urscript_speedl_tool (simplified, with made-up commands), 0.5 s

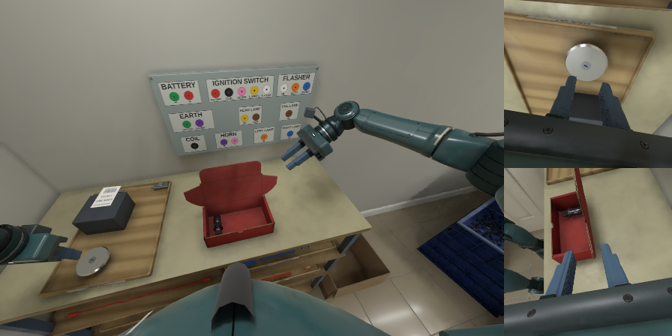R 113 346 421, -74 64 -18, -24 0 97, 34. L -458 444 176, -2 97 26, -100 0 -7, 32. Base. Camera 554, 0 66 75, 100 0 0

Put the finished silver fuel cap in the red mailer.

right: speedl(in_tool([0.000, 0.000, 0.000, 0.00, 0.00, 0.00]), a=5)
right: rq_move(175)
left: speedl(in_tool([0.007, -0.002, 0.128, -0.01, 0.00, 0.00]), a=5)
left: rq_move(45)
set_base([0.000, 0.000, 0.000])
